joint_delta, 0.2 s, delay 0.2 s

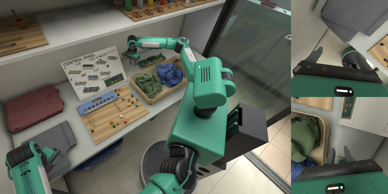R joints 99 60 -96 89 -86 92 -54, 621 -430 982, -1 -1 -100, 99 -13 -1, 29. L joints 116 64 -112 95 101 -90 29, 584 443 1022, 1 0 -100, 0 -100 0, 110. Torso joints 587. Base. Camera 180 417 1752, 20 -59 -78, -91 -40 6

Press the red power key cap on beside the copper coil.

R482409524528505499552500 L501500500500501499500500 T498
